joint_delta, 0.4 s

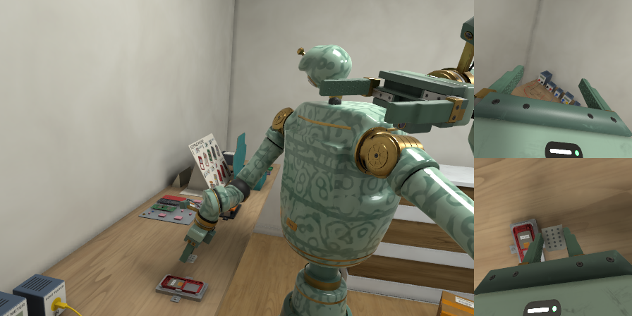R joints 35 10 -53 98 58 -137 -44, 457 -90 70, 33 -23 -91, -57 -82 0, 40. L joints 9 65 57 127 -132 86 0, 394 482 594, 100 -3 -7, -2 -99 16, 110. Torso joints 393. Base. Camera 666 784 608, -37 -90 -24, -93 36 6

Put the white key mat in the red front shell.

R551376443344446560512497 L500500500500501500500500 B500500500
